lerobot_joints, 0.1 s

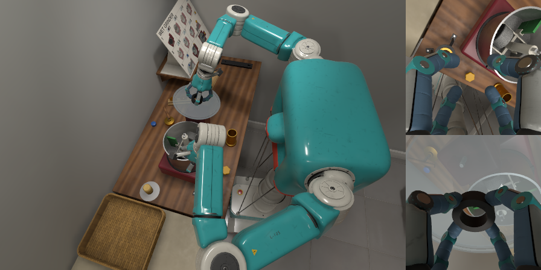R joints 86 52 -62 114 86 -91 -11, 443 -136 1193, 27 7 -96, -2 100 7, 40, tips 0 -25 121, 26 0 122, 0 28 122, -27 0 122. L joints 84 57 -58 123 87 -91 -116, 412 150 1199, 29 -10 -95, 89 -32 31, 46, tips 0 30 123, 30 0 123, 0 -30 123, -30 0 123. Torso joints 577. Base. Camera 305 456 1885, 11 -51 -85, -99 -13 -5
{"right_j1.pos": 86.5, "right_j2.pos": 52.1, "right_j3.pos": -62.4, "right_j4.pos": 114.1, "right_j5.pos": 86.3, "right_j6.pos": -90.8, "right_j7.pos": -11.0, "right_grip.pos": 32, "right_thumb_x.pos": 0.0, "right_thumb_y.pos": -25.4, "right_thumb_z.pos": 121.5, "right_index_x.pos": 26.5, "right_index_y.pos": 0.0, "right_index_z.pos": 121.6, "right_middle_x.pos": 0.0, "right_middle_y.pos": 27.8, "right_middle_z.pos": 122.0, "right_ring_x.pos": -27.0, "right_ring_y.pos": 0.0, "right_ring_z.pos": 121.8, "left_j1.pos": 83.9, "left_j2.pos": 56.5, "left_j3.pos": -58.2, "left_j4.pos": 123.1, "left_j5.pos": 86.6, "left_j6.pos": -91.4, "left_j7.pos": -115.8, "left_grip.pos": 36, "left_thumb_x.pos": 0.0, "left_thumb_y.pos": 29.8, "left_thumb_z.pos": 122.9, "left_index_x.pos": 29.6, "left_index_y.pos": 0.0, "left_index_z.pos": 123.2, "left_middle_x.pos": 0.0, "left_middle_y.pos": -29.6, "left_middle_z.pos": 122.9, "left_ring_x.pos": -29.9, "left_ring_y.pos": 0.0, "left_ring_z.pos": 123.0, "t1.pos": 577.1, "forward.pos": 0.0, "left.pos": 0.0, "turn_left.pos": 0.0}

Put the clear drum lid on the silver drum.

{"right_j1.pos": 87.9, "right_j2.pos": 43.3, "right_j3.pos": -64.2, "right_j4.pos": 106.2, "right_j5.pos": 83.9, "right_j6.pos": -89.9, "right_j7.pos": -10.6, "right_grip.pos": 20, "right_thumb_x.pos": 0.0, "right_thumb_y.pos": 5.2, "right_thumb_z.pos": 101.3, "right_index_x.pos": -15.3, "right_index_y.pos": 0.0, "right_index_z.pos": 90.8, "right_middle_x.pos": 0.0, "right_middle_y.pos": -15.1, "right_middle_z.pos": 89.2, "right_ring_x.pos": 15.6, "right_ring_y.pos": 0.0, "right_ring_z.pos": 89.3, "left_j1.pos": 83.8, "left_j2.pos": 56.6, "left_j3.pos": -58.1, "left_j4.pos": 123.1, "left_j5.pos": 86.6, "left_j6.pos": -91.4, "left_j7.pos": -115.8, "left_grip.pos": 36, "left_thumb_x.pos": 0.0, "left_thumb_y.pos": 29.9, "left_thumb_z.pos": 122.7, "left_index_x.pos": 29.7, "left_index_y.pos": 0.0, "left_index_z.pos": 123.0, "left_middle_x.pos": 0.0, "left_middle_y.pos": -29.9, "left_middle_z.pos": 122.6, "left_ring_x.pos": -29.6, "left_ring_y.pos": 0.0, "left_ring_z.pos": 122.9, "t1.pos": 577.2, "forward.pos": 0.2, "left.pos": 0.0, "turn_left.pos": 0.0}
